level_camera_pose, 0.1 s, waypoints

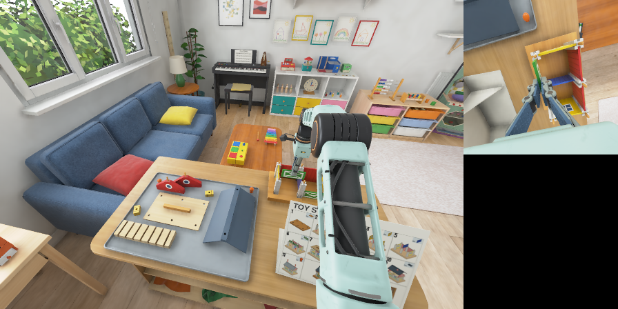R 294 613 624, 0 100 0, 20 0 98, 5. Base. Camera 810, 0 63 77, 100 0 0
R573653406500600500520500598005 B500500500

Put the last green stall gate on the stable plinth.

R573655406500600500521500598000
